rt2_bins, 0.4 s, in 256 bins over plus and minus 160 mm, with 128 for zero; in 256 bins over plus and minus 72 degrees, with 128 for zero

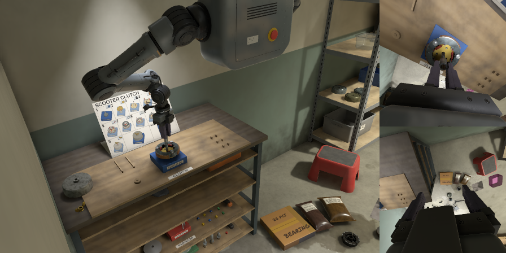R 453 -485 380, 0 0 -100, 0 -100 0, 94. L 248 246 171, 0 0 -100, 34 -94 0, 19. Base. Camera -834 756 899, 74 -44 -50, -54 -84 -7

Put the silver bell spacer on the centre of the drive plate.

0 128 128 128 128 128 128 0 128 128 120 128 128 128 255 128 128 128
